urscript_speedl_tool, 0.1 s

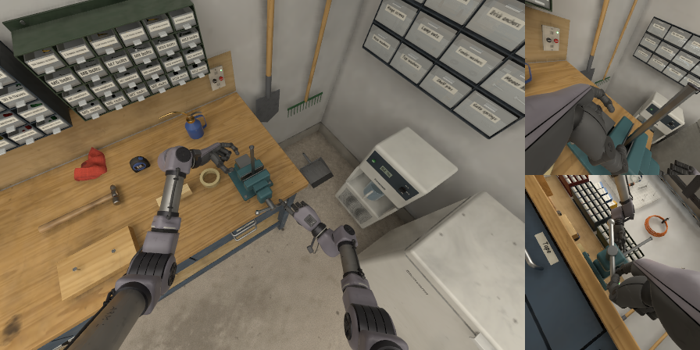R 125 870 297, -33 59 74, -64 -71 29, 0, tips 33 78 94, 27 112 121, 5 40 64, -11 38 59, -27 36 54. L -105 683 410, 80 56 -20, -14 -15 -98, 38, tips 15 -9 116, 24 -82 117, 5 -44 73, -11 -40 65, -27 -38 59. Base. Camera 1768, 0 89 46, 100 0 0

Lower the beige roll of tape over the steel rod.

speedl(in_tool([0.000, 0.000, 0.000, 0.00, 0.00, 0.00]), a=5) # right
rq_move(255) # right
set_thumb([0.000, 0.000, 0.000]) # right
set_index([0.000, 0.000, 0.000]) # right
set_middle([0.000, 0.000, 0.000]) # right
set_ring([0.000, 0.000, 0.000]) # right
set_little([0.000, 0.000, 0.000]) # right
speedl(in_tool([-0.158, -0.009, -0.055, 0.10, -0.67, 0.16]), a=5) # left
rq_move(122) # left
set_thumb([-0.001, 0.033, 0.007]) # left
set_index([0.002, -0.022, 0.003]) # left
set_middle([0.000, 0.000, 0.000]) # left
set_ring([0.000, 0.000, 0.000]) # left
set_little([0.000, 0.000, 0.000]) # left
set_base([0.000, 0.000, 0.00])
